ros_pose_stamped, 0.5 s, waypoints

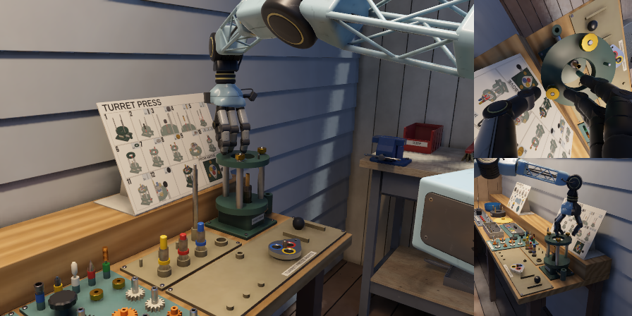R 970 49 237, -6 1 -100, -99 10 6, 42, tips 0 -35 176, 30 59 178, 0 30 178, -30 59 178. Camera -99 604 488, 85 -47 -24, -48 -88 2
pose: {position: {x: 0.9704, y: 0.0493, z: 0.2374}, orientation: {x: 0.671, y: -0.741, z: -0.022, w: 0.018}}
gripper: {position: 0.0422}
thumb: {thumb_x: 0.0000, thumb_y: -0.0350, thumb_z: 0.1758}
index: {index_x: 0.0303, index_y: 0.0588, index_z: 0.1781}
middle: {middle_x: 0.0000, middle_y: 0.0305, middle_z: 0.1777}
ring: {ring_x: -0.0303, ring_y: 0.0590, ring_z: 0.1782}

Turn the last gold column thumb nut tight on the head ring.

pose: {position: {x: 0.9700, y: 0.0493, z: 0.2374}, orientation: {x: 0.855, y: -0.518, z: -0.018, w: 0.021}}
gripper: {position: 0.0417}
thumb: {thumb_x: 0.0000, thumb_y: -0.0352, thumb_z: 0.1759}
index: {index_x: 0.0303, index_y: 0.0584, index_z: 0.1778}
middle: {middle_x: 0.0000, middle_y: 0.0304, middle_z: 0.1777}
ring: {ring_x: -0.0303, ring_y: 0.0590, ring_z: 0.1781}
